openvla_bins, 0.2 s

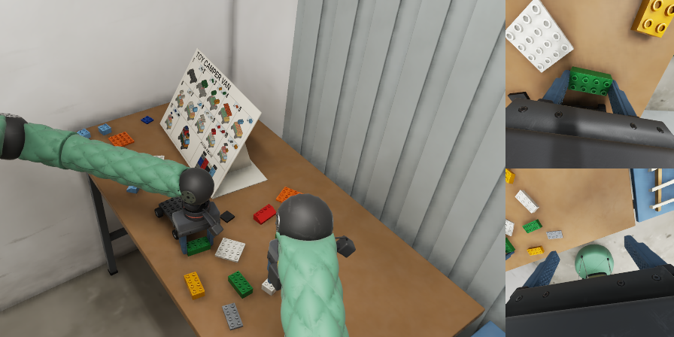R 67 240 861, -5 76 65, 46 59 -66, 110. L -146 200 1258, -6 76 65, -90 25 -37, 62. Base. Camera 993, 5 -76 -65

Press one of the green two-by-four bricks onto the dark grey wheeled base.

128 128 128 128 128 128 255 128 123 125 128 128 128 122 128 128 128
